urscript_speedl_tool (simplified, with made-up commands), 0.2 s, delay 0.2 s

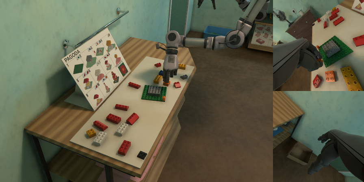R 532 590 1885, 3 100 9, -91 -1 41, 96, tips 15 -12 123, 26 105 124, 5 106 125, -16 106 122, -40 102 103. L 162 749 1133, 0 100 -1, 18 1 98, 7, tips 15 -36 124, 21 -58 125, 5 -58 125, -12 -43 56, -28 -40 51. Base. Camera 1583, 0 59 81, 100 0 0

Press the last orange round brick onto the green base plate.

right: speedl(in_tool([0.000, 0.000, 0.000, 0.00, 0.00, 0.00]), a=5)
right: rq_move(0)
right: set_thumb([0.000, 0.000, 0.000])
right: set_index([0.000, 0.000, 0.000])
right: set_middle([0.000, 0.000, 0.000])
right: set_ring([0.000, 0.000, 0.000])
right: set_little([0.000, 0.000, 0.000])
left: speedl(in_tool([0.008, 0.016, 0.065, 0.00, 0.00, 0.00]), a=5)
left: rq_move(255)
left: set_thumb([0.000, 0.000, 0.000])
left: set_index([0.000, 0.000, 0.000])
left: set_middle([0.000, 0.000, 0.000])
left: set_ring([0.000, 0.000, 0.000])
left: set_little([0.000, 0.000, 0.000])
set_base([0.000, 0.000, 0.00])
